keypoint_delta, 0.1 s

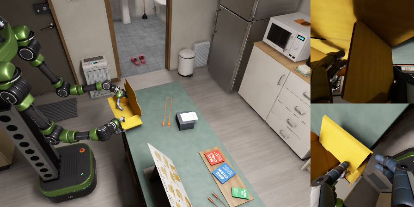R -266 1157 981, 16 80 57, -45 58 -68, 61, tips 0 -40 146, 12 38 147, -12 38 147. L -255 1199 1220, 41 63 -66, 85 0 52, 75, tips 0 47 145, 12 -47 145, -12 -42 147. Base. Camera 2064, -1 69 72, 100 2 0

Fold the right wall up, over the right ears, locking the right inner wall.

R498513492503479515510498509t500497500i500502500m500502500 L497514497488501496512507513t500496500i500507501m500500500 B500500500
